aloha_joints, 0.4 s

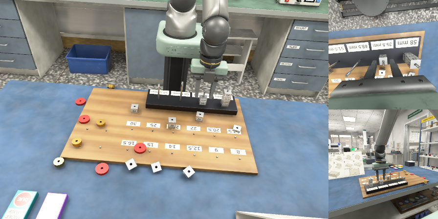R joints -11 30 0 113 -1 37 12, 504 90 78, 0 0 -100, 0 100 0, 38. Torso joints 505. Base. Camera 1186 -27 579, -76 -2 -65, -6 100 5
[-0.186, 0.526, 0.008, 1.965, -0.010, 0.647, 0.204, 0.35, 0.505, 0.000, 0.000, 0.000]

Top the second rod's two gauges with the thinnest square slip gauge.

[-0.040, 0.604, 0.058, 1.768, 0.024, 0.762, 0.007, 0.35, 0.504, 0.000, 0.000, 0.000]
